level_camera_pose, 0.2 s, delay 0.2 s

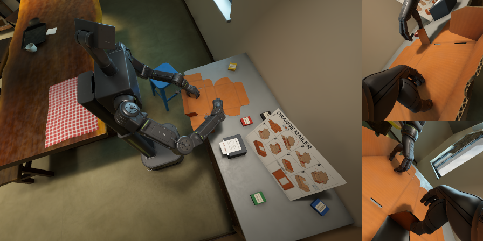R 101 1052 593, 17 95 26, -7 -25 96, 50, tips 13 8 104, 17 70 105, 3 71 105, -10 71 102, -23 73 92. L -64 1104 722, -1 100 0, -97 0 24, 42, tips 11 -15 104, 18 -69 105, 4 -69 105, -10 -71 102, -23 -73 92. Base. Camera 1119, -12 89 43, 99 14 0
R525763398517595526493475596050t500500500i500500500m500500500r500500500l500500500 L484776431499600500403500524042t500500500i500500500m500500500r500500500l500500500 B500500500

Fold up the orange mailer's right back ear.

R524767410516598515494486599048t500501500r500501500l500501500 L484778431498600501403498524050t501508501i499497500m500501501r500499500
